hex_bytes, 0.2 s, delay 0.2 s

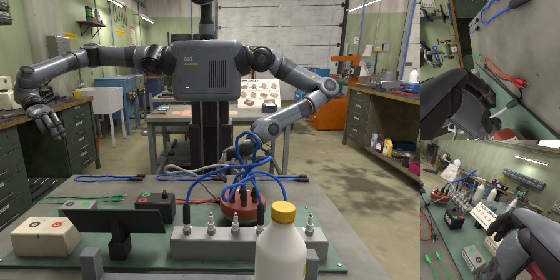R -508 243 899, 40 91 -14, 52 -35 -78, 60, tips 17 9 123, 27 85 124, 6 85 124, -13 40 67. L 64 378 853, -23 61 -76, 94 -6 -34, 24, tips 16 -26 123, 25 -67 124, 6 -67 124, -13 -40 67. Base. Camera 473, 0 28 96, 100 1 0

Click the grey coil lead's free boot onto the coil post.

80080080080080080060D8008008008008008008008008008008008008037F486C7DC83480EBF8800800800800800800800800800800800800800800800
